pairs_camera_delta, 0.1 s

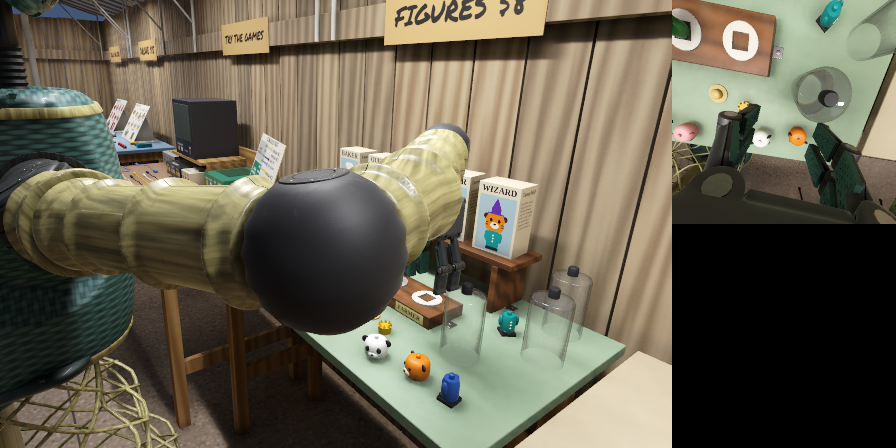R 174 94 807, -2 95 33, 48 29 -82, 70. Base. Camera 505, 2 -95 -32

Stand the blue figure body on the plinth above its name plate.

position x=+7 y=+23 z=-48 rotation rx=-0.3 ry=-8.1 rz=-2.6 | base forward=+0 left=+0 turn_left=+0.0
